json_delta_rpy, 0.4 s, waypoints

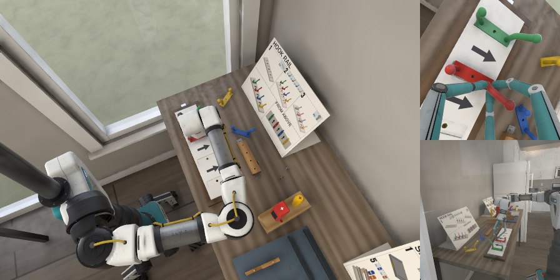R 533 98 63, 23 27 -93, 97 -17 19, 7, tips 0 -11 198, 8 5 198, -8 4 199. Base. Camera 350 -448 1176, 15 40 -90, 85 -51 -9

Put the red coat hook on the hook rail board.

{"arm": {"position": {"x": -0.9, "y": 0.3, "z": -5.6}, "rotation": {"roll": 0.0, "pitch": 0.0, "yaw": 0.1}, "grip": 0.00, "thumb": {"thumb_x": 0.0, "thumb_y": 10.2, "thumb_z": -3.8}, "index": {"index_x": -15.6, "index_y": -7.0, "index_z": -6.0}, "middle": {"middle_x": 16.2, "middle_y": -9.8, "middle_z": -7.0}}}
